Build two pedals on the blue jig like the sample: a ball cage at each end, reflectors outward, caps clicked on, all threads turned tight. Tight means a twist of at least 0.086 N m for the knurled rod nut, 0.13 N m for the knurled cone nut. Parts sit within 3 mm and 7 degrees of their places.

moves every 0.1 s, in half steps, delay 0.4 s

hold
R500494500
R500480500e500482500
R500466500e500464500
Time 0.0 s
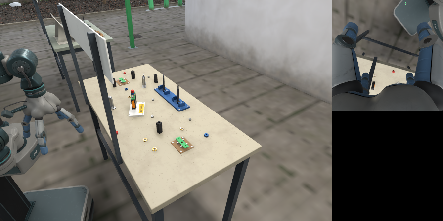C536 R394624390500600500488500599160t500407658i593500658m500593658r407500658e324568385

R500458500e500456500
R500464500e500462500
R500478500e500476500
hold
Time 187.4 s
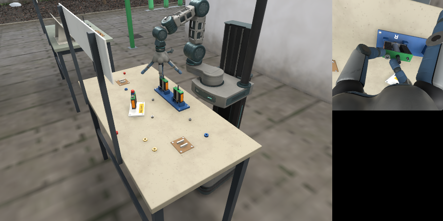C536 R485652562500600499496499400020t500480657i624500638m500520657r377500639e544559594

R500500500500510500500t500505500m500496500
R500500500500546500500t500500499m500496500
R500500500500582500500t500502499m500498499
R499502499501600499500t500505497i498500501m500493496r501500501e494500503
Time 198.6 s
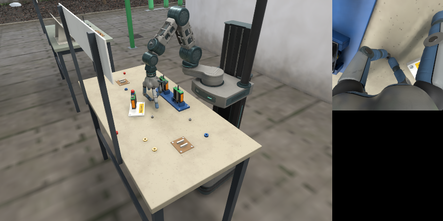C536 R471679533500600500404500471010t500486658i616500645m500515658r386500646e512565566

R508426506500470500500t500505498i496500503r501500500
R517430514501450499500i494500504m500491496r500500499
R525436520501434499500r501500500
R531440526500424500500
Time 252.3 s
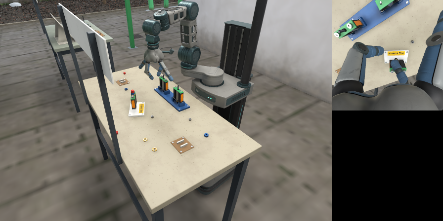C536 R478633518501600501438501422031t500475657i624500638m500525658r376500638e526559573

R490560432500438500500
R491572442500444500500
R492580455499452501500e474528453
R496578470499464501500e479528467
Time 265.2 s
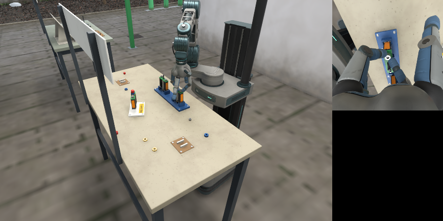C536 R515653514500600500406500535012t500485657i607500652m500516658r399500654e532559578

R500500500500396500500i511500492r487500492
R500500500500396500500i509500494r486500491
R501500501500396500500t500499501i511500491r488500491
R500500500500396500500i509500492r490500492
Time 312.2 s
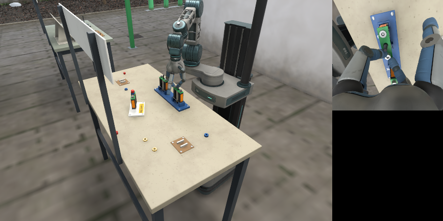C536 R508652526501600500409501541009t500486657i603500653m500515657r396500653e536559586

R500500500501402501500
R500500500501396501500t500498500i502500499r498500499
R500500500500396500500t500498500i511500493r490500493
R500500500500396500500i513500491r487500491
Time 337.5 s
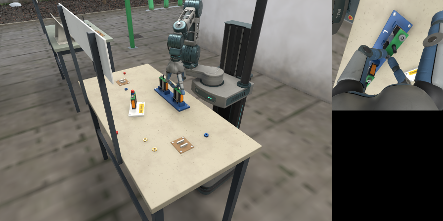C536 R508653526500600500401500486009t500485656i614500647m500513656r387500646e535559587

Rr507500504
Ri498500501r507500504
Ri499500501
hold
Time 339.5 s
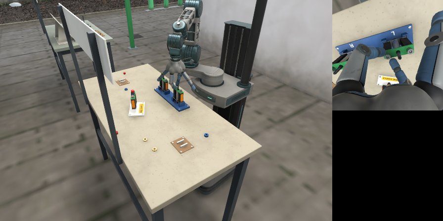C536 R508653526500600500460500408020t500480657i618500644m500519657r382500643e535559587

hold
Rt500505500m500495500
hold
R500498500t500505500m500495500
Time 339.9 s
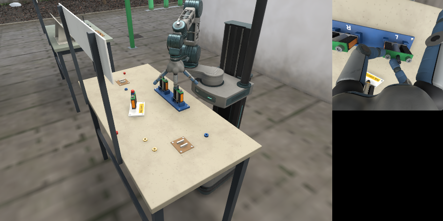C536 R508653526501600500497500400020t500480657i623500639m500519657r377500639e535559587

Rt500505500m500495500
R500500500500526500500t500504498m500494497
R500500500500570500500t500511493i498500502m500482489r505500504
R500500500500600500500t500518488i494500505m500471480r507500506
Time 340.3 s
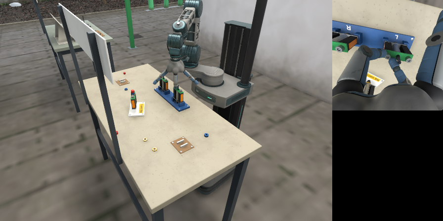C536 R508653526500600500496500400013t500484658i624500638m500516658r376500638e535559587

R500500500500608500500t500520487i493500506m500469478
R500502500500610500500t500514492i493500506m500478485r507500505
R500504500500610500500t500513492i493500505m500479485r507500505
R500504500500610500500i493500505m500478484r507500505
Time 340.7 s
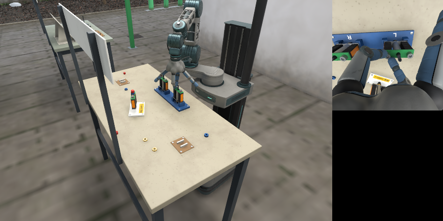C536 R508652526500600500454500411000t500490654i622500640m500509654r379500641e535559587

R500504500501610499500t500514492i493500505m500477484r507500505
R500504500501586499500i493500505r507500505
R500504500500542500500i493500505r507500504
Rr507500504
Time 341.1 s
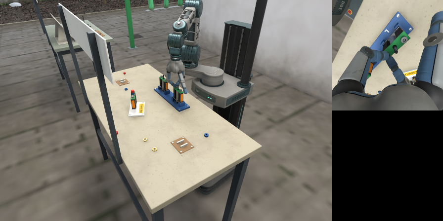C536 R508652526500600500407500464000t500491654i615500646m500508654r386500646e535559587

Rt500513491i498500501r508500504
R500504500500500500500i502500498r507500504
hold
Ri499500500r503500502
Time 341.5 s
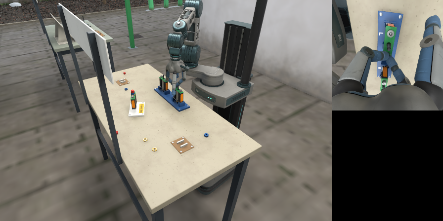C536 R508652526500600500401500513000t500492654i607500652m500508654r394500651e535559587

R500504500500508500500i494500503r502500501
R500504500500524500500
R500504500500526500500i493500503
Ri495500503
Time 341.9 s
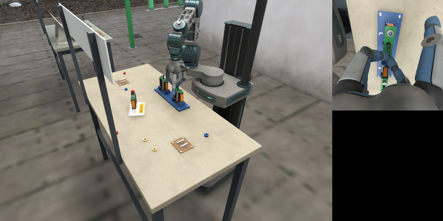C536 R508652526500600500401500513000t500491654i607500651m500507654r402500655e535559587

hold
hold
R501504499500516500500
R501504499500530500500
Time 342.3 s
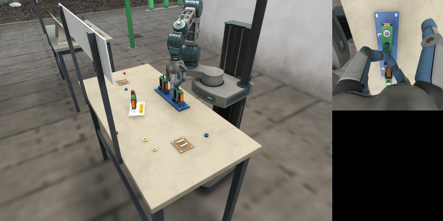C536 R508652526500600500404500527000t500491654i599500655m500508654r403500656e535559587

R500504500500522500500
R500504500501508499500i501500499
hold
R500504500500500500500
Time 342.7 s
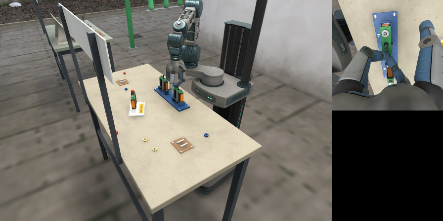C536 R508652526500600500407500538000t500491654i598500656m500508654r403500656e535559587

R500500500i499500500
hold
hold
hold
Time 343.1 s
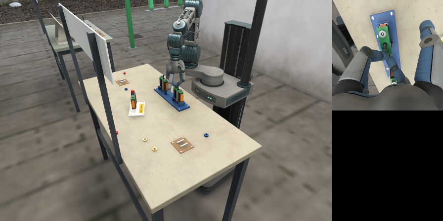C536 R508652526500600500409500541000t500491654i599500655m500508654r403500656e535559587

R500502500
R500504500t500510494i505500498m500483488r495500497
R501504499500498500500t500500499i514500492m500497497r485500492
R501504499500490500500t500491503i523500486m500510503r480500488
R500504500500456500500t500488504m500513504r481500488
R500502500500418500500t500487505i514500490m500515505r488500491
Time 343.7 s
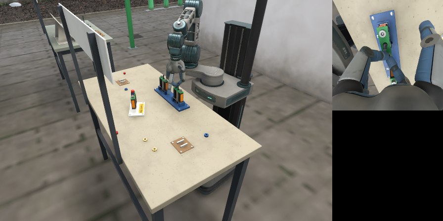C536 R508652526500600500409500541000t500491654i597500656m500507654r403500656e535559587

R500502500500400500500i508500493m500515506r492500493
R500502500500396500500t500499501r494500495
R500500500500396500500t500501500m500501501
R500500500500396500500m500497499
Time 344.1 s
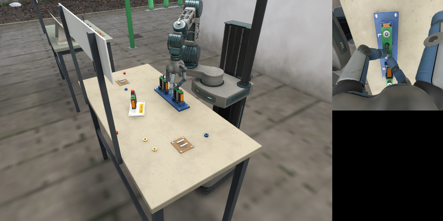C536 R508652526500600500402500520010t500483656i618500643m500511654r383500645e535559587

R500500500500396500500
R500500500501396501500
R500500500501396501500
R499500499500404500500
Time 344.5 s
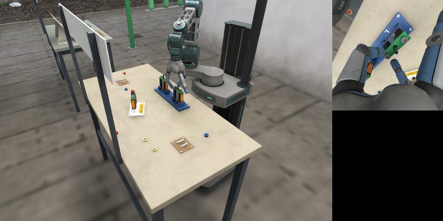C536 R508652526500600499416500445025t500479658i624500638m500523659r377500639e535559587

R500500500500440500500
R500500500500478500500
hold
hold
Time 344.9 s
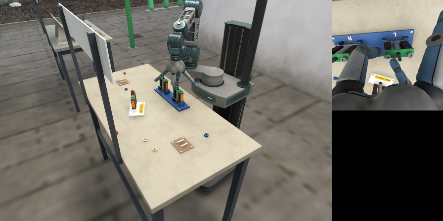C536 R508652526500600500487500401022t500479658i624500638m500520658r376500638e535559587

Rt500506500m500494500
hold
R500500500500502500500t500506500
R500500500500510500500t500506500m500494500
R500500500500546500500t500505498m500494497
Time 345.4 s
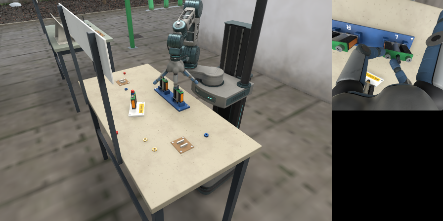C536 R508652526500600500496500400022t500479658i624500638m500520658r376500638e535559587

R501500499500588500500t500512493i497500502m500482490r502500502
R501502499500606500500t500519487i494500505m500471480r506500505
R500502500500610500500t500521486i493500506m500469478r507500506
R500504500501610499500t500514491i493500505m500478485r507500506
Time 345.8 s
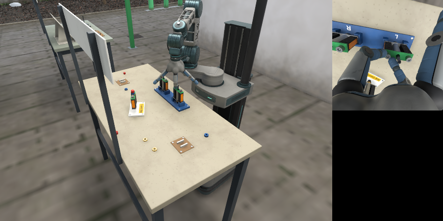C536 R508652526500600500493500400011t500485659i624500638m500516658r376500638e535559587

R500504500501610499500t500514491i493500505m500478484r507500505
R500504500500610500500t500515491i493500505m500477484r507500505
R500504500500604500500i493500505m500476483r507500505
R499506501500566500500t500515490i493500505r507500505
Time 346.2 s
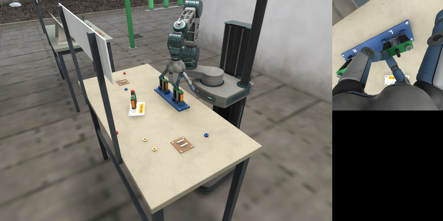C536 R508652526500600500422500437000t500492654i618500643m500507654r382500643e535560587

R500506503500524500500i493500504r507500505
Ri493500504
Ri492500504r502500501
R500506503501502499500i492500504r498500498
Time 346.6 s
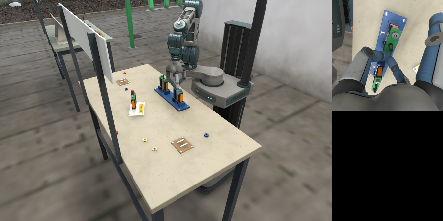C536 R508652526500600500400500508000t500492654i610500649m500508654r389500649e535560587

R500506503501516499500
R501506501501528499500r501500500
R501506501501522499500r506500503
hold
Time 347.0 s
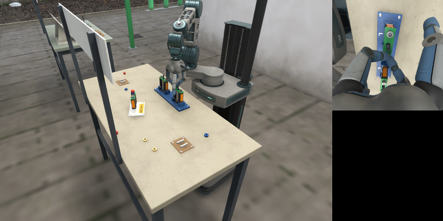C536 R508652526500600499401500512000t500492654i603500653m500508654r395500653e535560587

R500506503500502500500r507500503
Rr505500503
R500500500
hold
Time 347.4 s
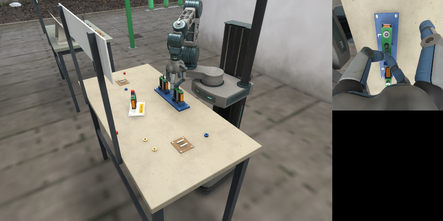C536 R508652526500600500403500526000t500492654i598500655m500508654r395500652e535560587

hold
hold
R501504501r499500499
R501506501t500510493i505500498m500482487r495500497
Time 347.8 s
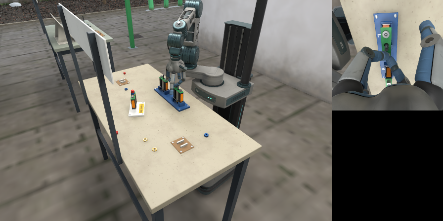C536 R507652526500600499404500527000t500492654i598500656m500508654r402500656e535560587

Rt500499499i514500492m500496496r484500490
R500506503t500489503i520500488m500510502r480500487
Rt500487504i516500490m500514504r482500488
Rt500485505i514500490r487500490
Rt500490503i509500492r492500493
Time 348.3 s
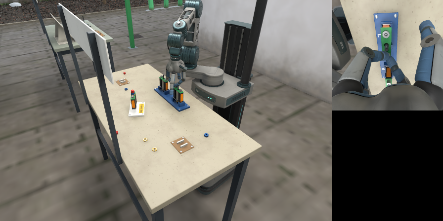C536 R508652526500600499404500527000t500492654i598500655m500508654r401500655e535560587

Rt500498501m500503501
R501498499t500502500
R500486500
R501474499500496500500
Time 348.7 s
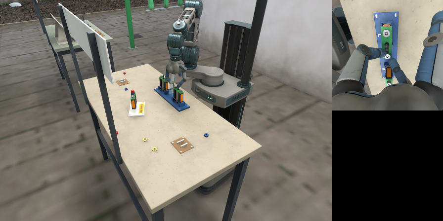C536 R508652526500600500404500527019t500480657i618500644m500518657r381500642e535560587

R504472496500482500500
R507480490500462500500
R509490483500440500500
R510496479500420500500
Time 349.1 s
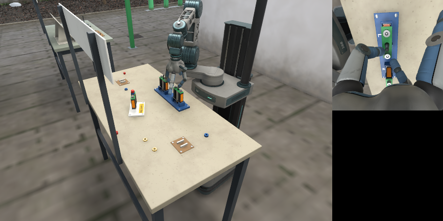C536 R508651526500600500404500527023t500479658i624500638m500521658r376500638e535560588

R513500479500408500500
R513502479501404501500
R513506479501404501500
R513508479500404500500
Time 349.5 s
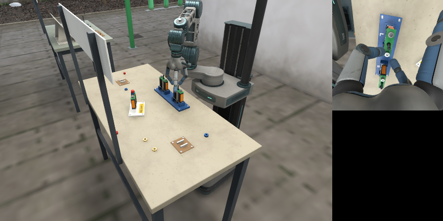C536 R509647524500600499400500500023t500479658i624500638m500521658r376500638e535560588

R512510480500408500500
R510510482500414500500
R510512485500426500500
R507514487500442500500
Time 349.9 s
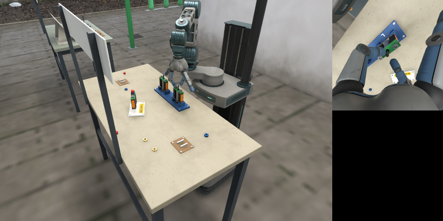C536 R512648519500600500430500429023t500479658i624500638m500521658r376500638e532560584

R506516492500462500500
R503516494500480500500
R501510496
hold
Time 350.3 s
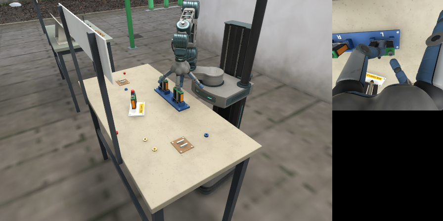C536 R514650515500600500483500402023t500479658i624500638m500521658r376500638e531560580

R500500500
hold
Rt500506500m500495500
hold
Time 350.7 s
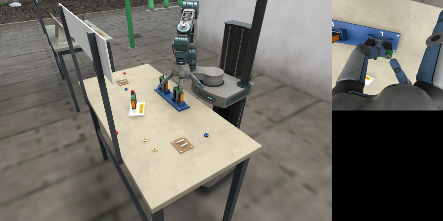C536 R515653514500600500496500400023t500479658i624500638m500521658r376500638e530559579

R500498500t500506500m500494500
Rt500506500m500494500
R500500500500508500500t500501499m500494500
R500500500500548500500t500503498m500498499
R500500500500588500500t500510494i499500501m500487492r502500502
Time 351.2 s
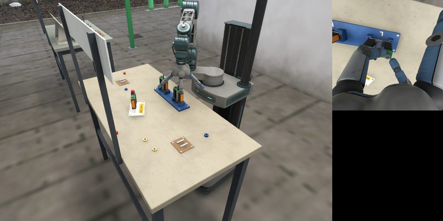C536 R515653514500600500496500400016t500483658i624500638m500518658r376500638e530559579

R500500500500606500500t500519490i496500504m500476484r504500504
R500500500500610500500t500523486i493500506m500468477r507500506
R500502500500610500500t500520488i493500506m500472481r507500505
R499506499500610500500t500514491i493500506m500478485r507500505
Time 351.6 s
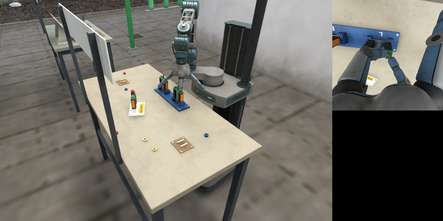C536 R515652514500600500481500402011t500485658i624500638m500515659r376500638e530559579

R500504500500610500500i493500505m500478484r507500505
R500504500499604499500t500516490i493500505m500477483r507500505
R500504500499566499500m500476483r507500505
R500504500500524500500i493500504r507500505
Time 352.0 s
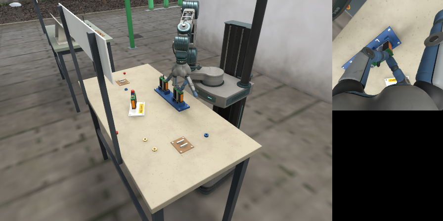C536 R515652514500600500416500445000t500492655i618500643m500508654r382500643e530560579

Ri494500504r507500504
R500506500i494500504r507500504
R500500500i494500503r507500504
Ri498500501r507500503
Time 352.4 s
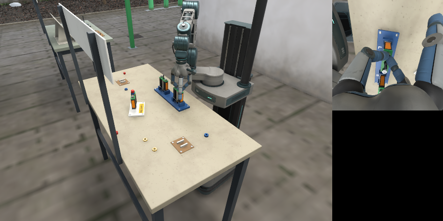C536 R515652514500600499401500511000t500492655i611500649m500508654r390500649e530560579

hold
Ri498500501
hold
R500502500t500511492i502500499m500482487r495500498
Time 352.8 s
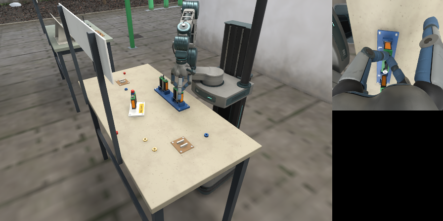C536 R515652514500600500401500512000t500492655i603500654m500508654r399500654e530560579

R500504500t500499499i513500492m500497497r484500492
R500506500t500489502i518500488m500510502r478500487
Rt500487503i516500489m500514504r482500488
Rt500485504m500516505
Rt500491503i506500494m500514505r493500494
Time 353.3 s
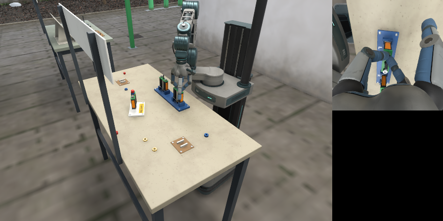C536 R515652514500600500401500512000t500492654i603500654m500508654r401500655e530560579

Rt500498501i505500495m500505502r495500495
Rt500502500m500499500
R500498500
R500488500
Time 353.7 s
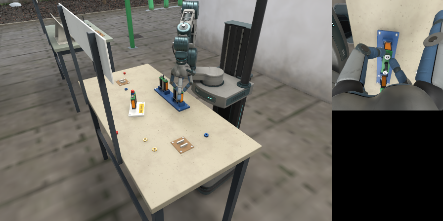C536 R515653514500600500401500512023t500478657i620500642m500520657r381500642e530560579

R500476500
R500460500
R500450500
R500454500
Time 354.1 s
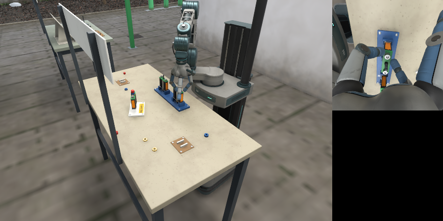C536 R515652514500600500401500512024t500479658i624500638m500522658r376500639e530560579

R500468500
R500484500
hold
hold
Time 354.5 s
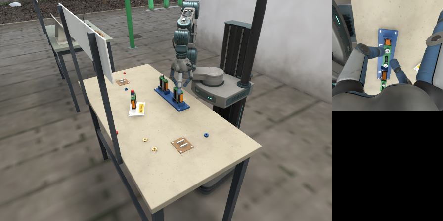C536 R515642514500600500401500512023t500479657i624500638m500521658r376500639e531561583

hold
Rt500493502i497500502m500507502r502500502
Rt500471507i489500509m500528507r511500509
Rt500450505i478500515m500550505r522500515
Rt500446501i474500516m500558499r527500516
Rt500456494i478500512m500550494r521500512
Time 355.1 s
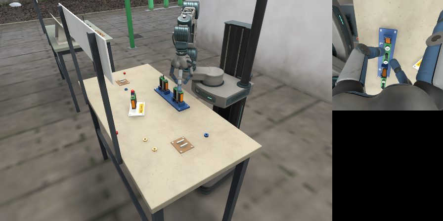C536 R515640514500600500401500512025t500478658i624500639m500522658r377500639e531561583

Rt500473493m500531493
hold
Ri498500501
R499500499t500501500i496500500m500498499r505500500
